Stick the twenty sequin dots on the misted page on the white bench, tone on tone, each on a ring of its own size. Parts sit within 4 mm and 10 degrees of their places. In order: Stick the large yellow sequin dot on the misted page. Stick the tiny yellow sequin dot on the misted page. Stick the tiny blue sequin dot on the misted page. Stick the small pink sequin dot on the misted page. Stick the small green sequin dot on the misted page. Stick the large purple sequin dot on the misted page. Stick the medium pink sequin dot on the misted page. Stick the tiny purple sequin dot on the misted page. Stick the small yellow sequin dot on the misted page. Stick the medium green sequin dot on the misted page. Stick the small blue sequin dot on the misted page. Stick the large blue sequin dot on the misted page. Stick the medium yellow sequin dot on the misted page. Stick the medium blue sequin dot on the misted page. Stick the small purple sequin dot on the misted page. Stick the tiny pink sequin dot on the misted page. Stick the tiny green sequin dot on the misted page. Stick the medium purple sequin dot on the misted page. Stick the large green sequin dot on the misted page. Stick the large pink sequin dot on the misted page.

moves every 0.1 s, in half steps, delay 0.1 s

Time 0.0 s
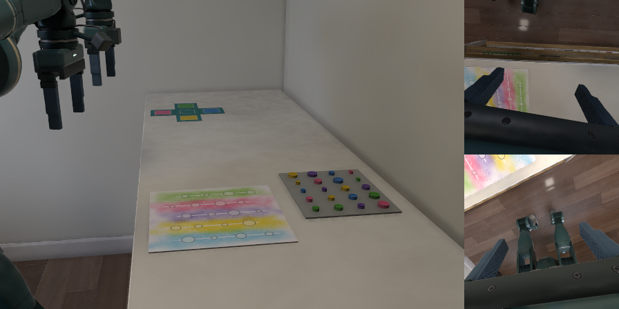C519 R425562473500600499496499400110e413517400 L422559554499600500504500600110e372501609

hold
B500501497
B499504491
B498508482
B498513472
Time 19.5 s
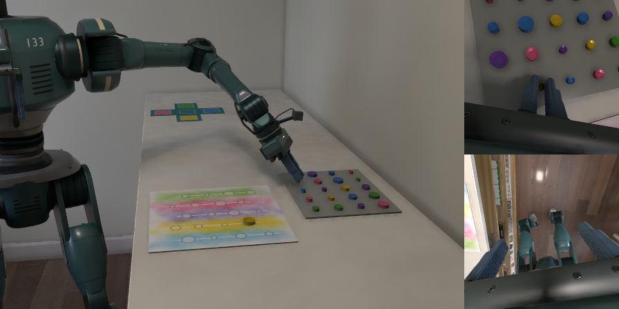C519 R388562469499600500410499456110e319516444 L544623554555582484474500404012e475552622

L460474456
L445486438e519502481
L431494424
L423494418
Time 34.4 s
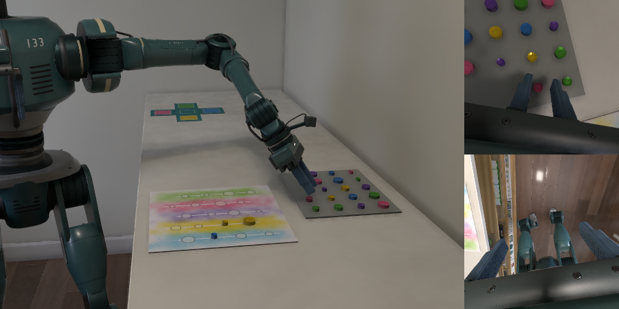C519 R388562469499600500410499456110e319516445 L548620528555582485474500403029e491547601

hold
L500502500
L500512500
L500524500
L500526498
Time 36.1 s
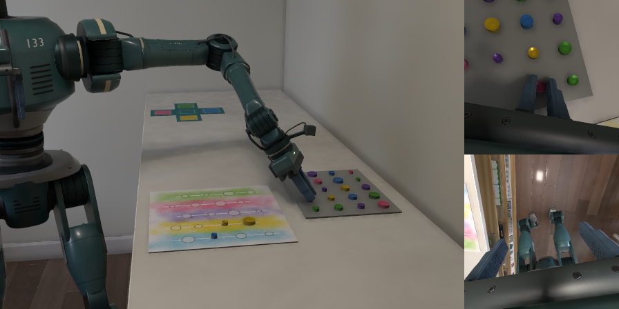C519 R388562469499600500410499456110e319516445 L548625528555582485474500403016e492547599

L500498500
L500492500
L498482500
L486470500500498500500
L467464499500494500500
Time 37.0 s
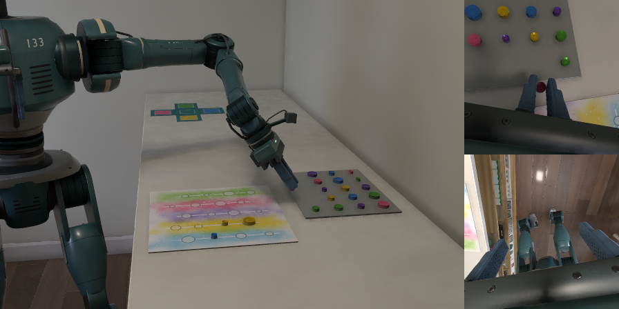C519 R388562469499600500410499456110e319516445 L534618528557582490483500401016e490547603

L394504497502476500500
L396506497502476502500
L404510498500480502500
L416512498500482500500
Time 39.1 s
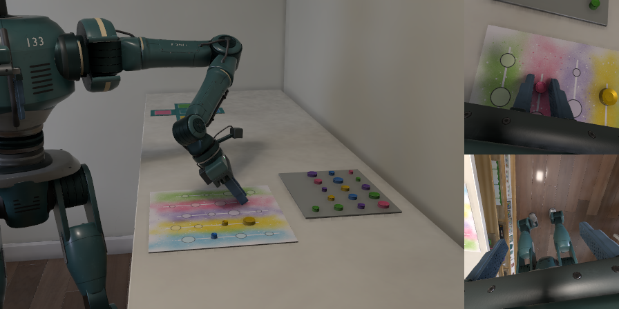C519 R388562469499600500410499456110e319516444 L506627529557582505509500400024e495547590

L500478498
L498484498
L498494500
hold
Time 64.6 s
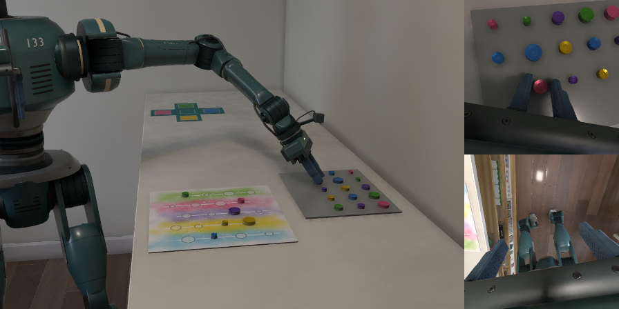C519 R388562469499600500410499456110e319516445 L558625556555582485474500403025e482549616

hold
hold
L500498500
L500492500e493508507
L496482499
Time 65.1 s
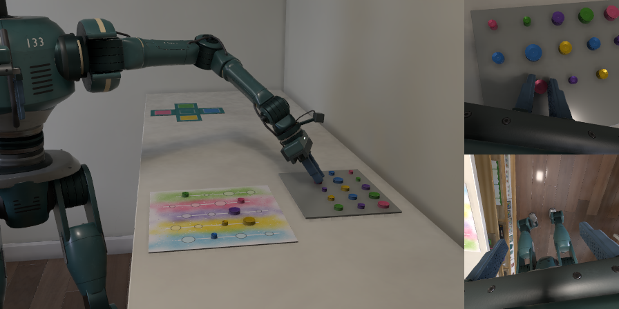C519 R388562469499600500410499456110e319516445 L558625556555582485474500403020e482549616

L485472494500498500500
L472466490500496500500
L450476480500492500500
L431488473500490500500
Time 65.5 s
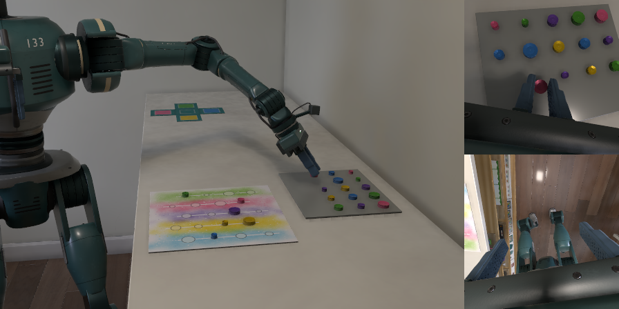C519 R388562469499600500410499456110e319516445 L553619555556582486476500403020e479550619

L417494465500488500500
L409496463500486500500e502502498
L404498459500484500500e509504490
L402498460500486500500e515502481
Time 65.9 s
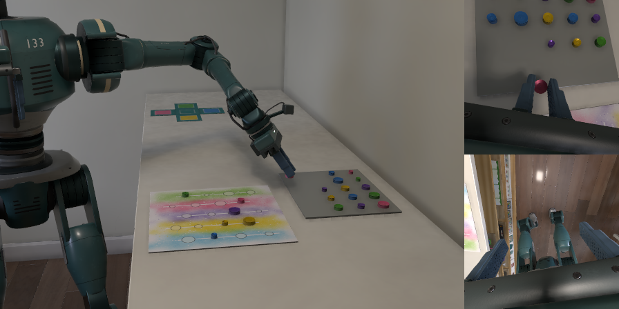C519 R388562469499600500410499456110e319517445 L535618548557582491485500401020e478550620

L404498459500486500500e524498472
L404502461500486502500
L404502459500486502500
L402504460500486502500
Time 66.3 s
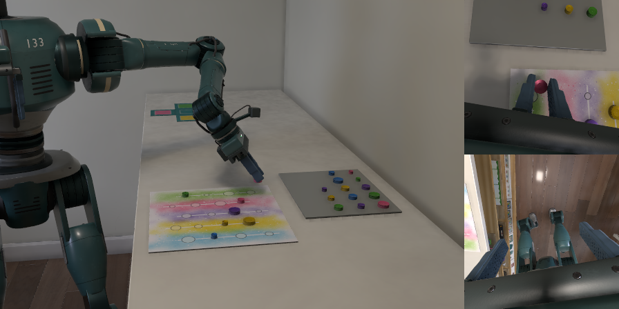C519 R388562469499600500410499456110e319516445 L514617540558582497496500400020e482550615

L402504460500484500500
L402506460500484500500
L404506459500486500500
L404508461500486502500
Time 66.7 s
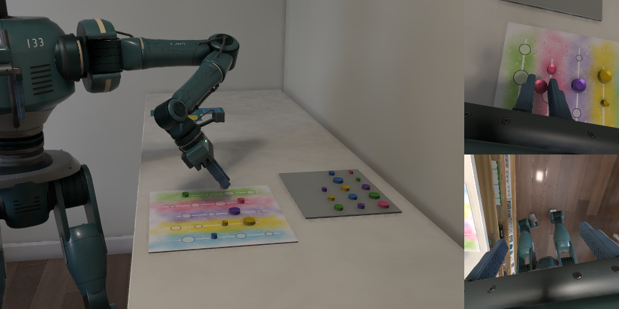C519 R388562469499600500410499456110e319516445 L494618532558581503506500400020e493547596

L411510464500486502500
L422510469500488502500
L443510475500490500500
L463510484
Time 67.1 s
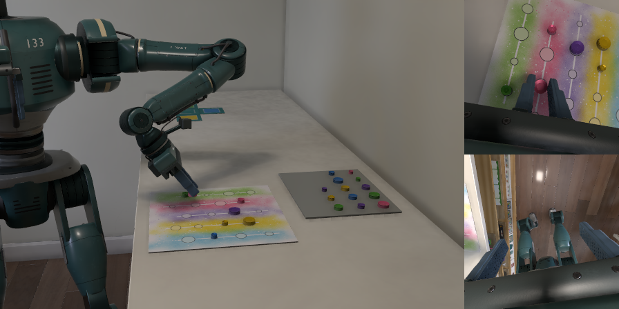C519 R388562469499600500410499456110e319516445 L476620525557582509515500401020e498547568

L483506493
L494502499
hold
hold
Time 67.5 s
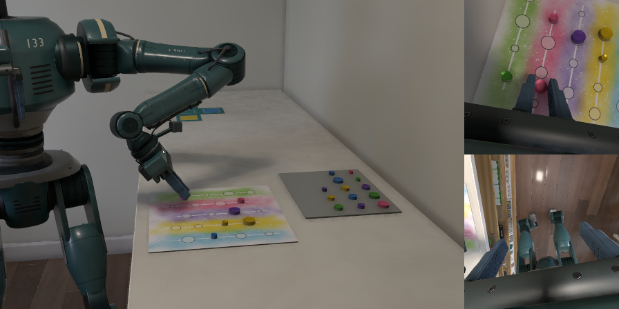C519 R388562469499600500410499455110e319516445 L472621524557582510517500401020e498549560

L521508505
L540514508
L538518508
L521516505
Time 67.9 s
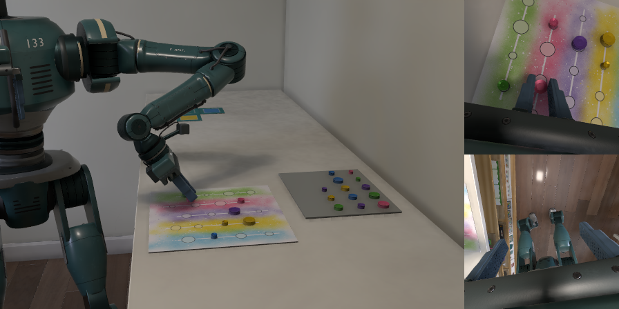C519 R388562469499600500410499456110e319516445 L477623525557582510517500401020e498549565

L506516501
L502516500500498500510
L500510500500498500508
hold
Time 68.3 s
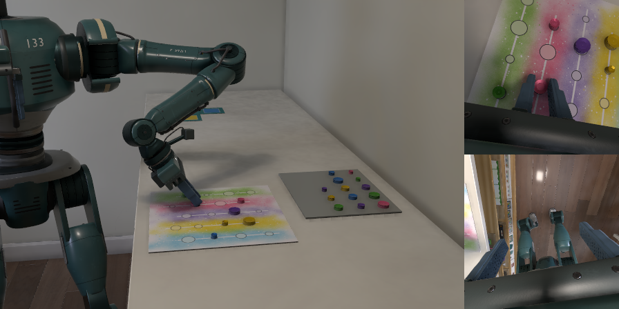C519 R388562469499600500410499456110e319516445 L479626525557582510518500402025e498550566

hold
L500498500
L500488500
L500478500
L500482500
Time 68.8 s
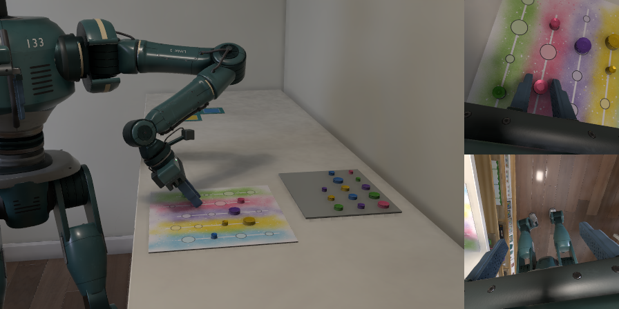C519 R388562469499600500410499456110e319516445 L479626525557582510518500402028e498550567

L500494500
hold
L500500500500500500472
hold
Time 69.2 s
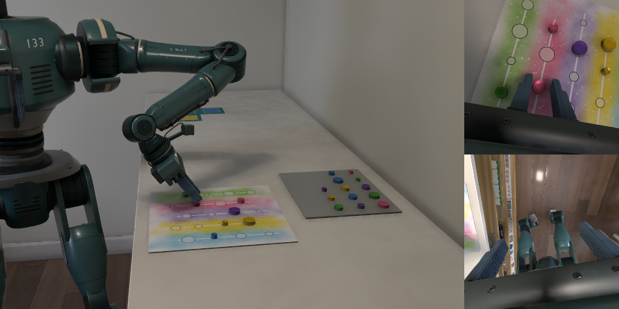C519 R388562469499600500410499456110e319516445 L479623525557582510518500402028e498549567

hold
hold
hold
hold
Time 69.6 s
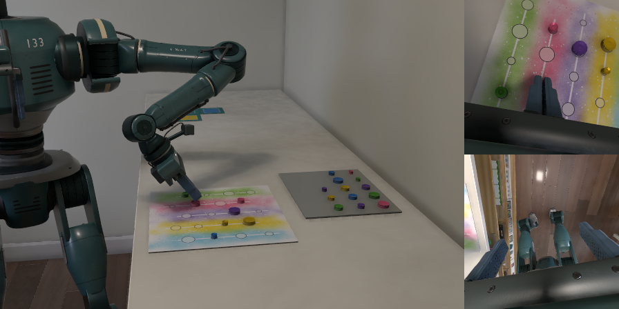C519 R388562469499600500410499456110e319516445 L479623525557582510518500402000e498549567

L500502500
L500506500
L500508500
L500510500
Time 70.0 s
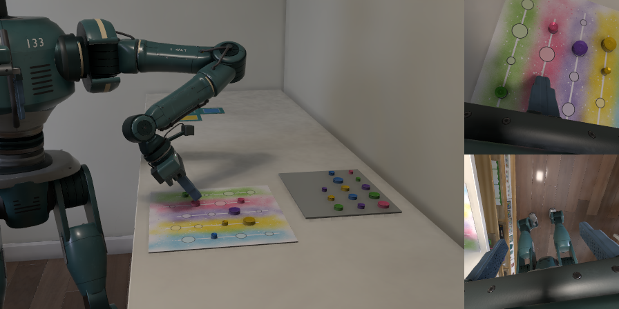C519 R388562469499600500410499456110e319516445 L479624525557582510518500402000e498549567

L500510500
L500510500
hold
L500500500
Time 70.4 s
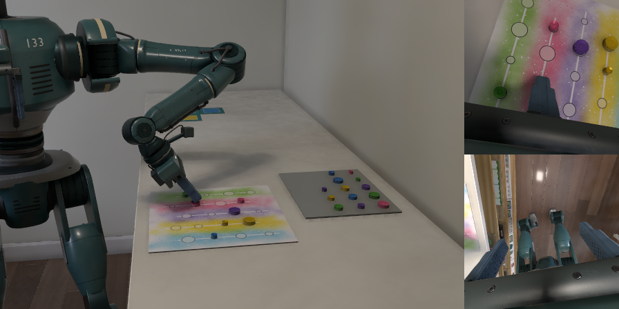C519 R388562469499600500410499455110e319516445 L479625525557581510518500402000e498550567

L502486502
L515472504500502502500
L530466509500506500526
L553476515500510500500
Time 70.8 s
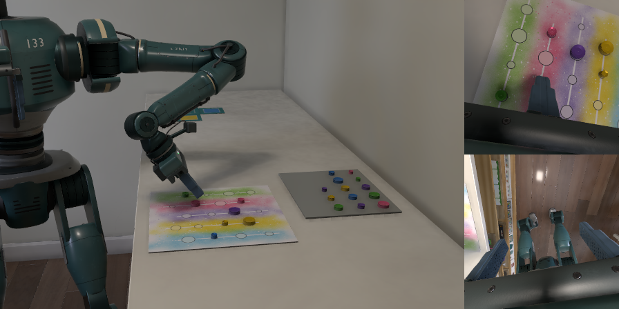C519 R388562469499600500410499456110e319517445 L481621525557582510517500401000e498549570

L576486520500512500500
L593492523500514500500
L601492524500516500500
L606494527500516500500
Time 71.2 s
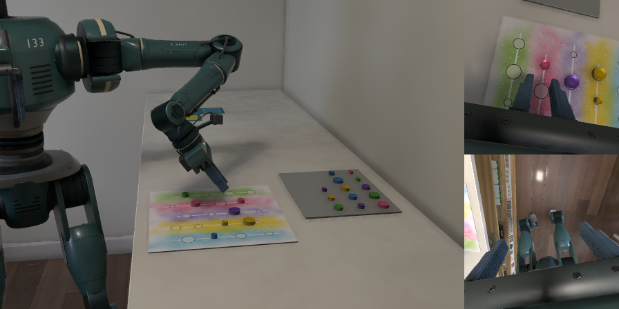C519 R388562469499600500410499456110e319516445 L495618529557582505509500400025e495547589

L606496527500516500500
L604498525500516500500e466508563
L604500525500516500500e472510549
L604500525500516500500
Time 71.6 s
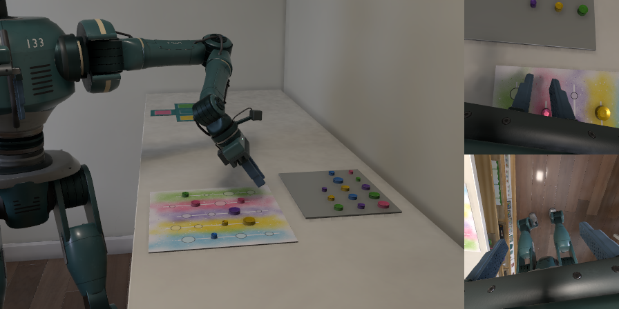C519 R388562469499600500410499456110e319517445 L520617534557582498496500400026e488548606

L604502527500518498500
L604504525500518498500
L602506526500516500500
L593506523500514500500
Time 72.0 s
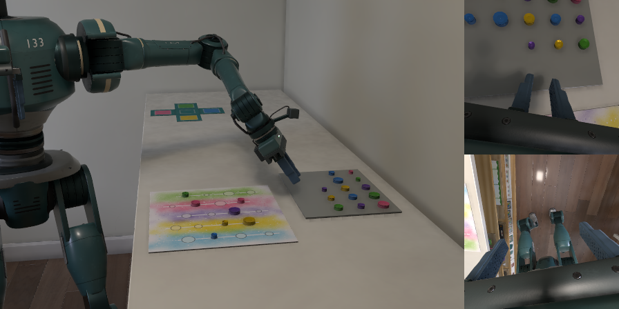C519 R388562469499600500410499456110e319516445 L542618540556582491484500401026e485549611

L582508519500514500500
L561508512500510500500
L540508508500506500500
L519506503
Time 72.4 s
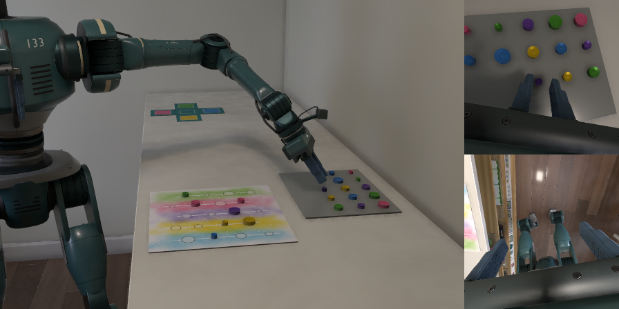C519 R388562469499600500410499456110e319516445 L558620543555582486476500403026e487548609

hold
hold
hold
hold
L500514498
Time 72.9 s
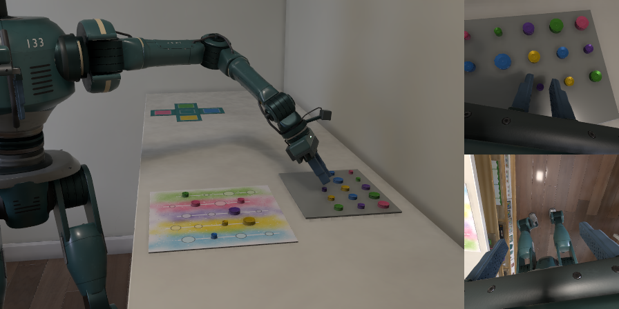C519 R388562469499600500410499456110e319516445 L559620544555582486475500403026e487548608

L499526496
L499526496
L500518500
L500510500
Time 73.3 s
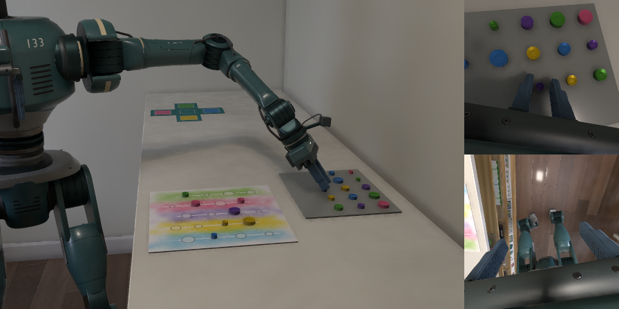C519 R388562469499600500410499456110e319516445 L559625543555582486475500403026e488548606

hold
L500500500
L500500500500500500494
hold
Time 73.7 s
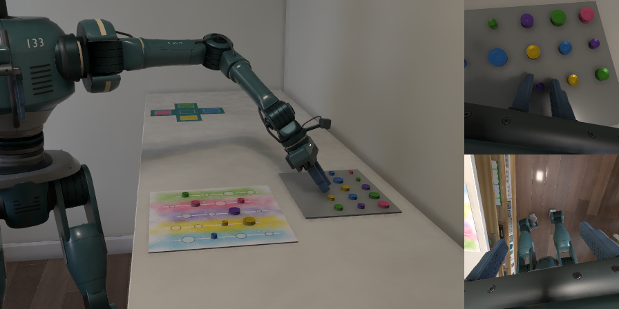C519 R388562469499600500410499456110e319516445 L559625543555582486475500403026e489547605

hold
hold
L500500500500502500488
hold
hold
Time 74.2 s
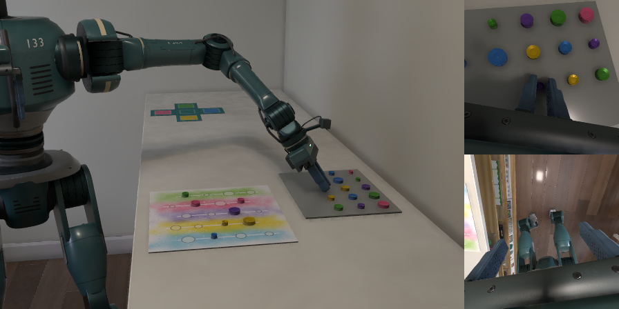C519 R388562469499600500410499456110e319516445 L559626543555582486475500403016e489547605

hold
L500498500
L500492500
L498482500
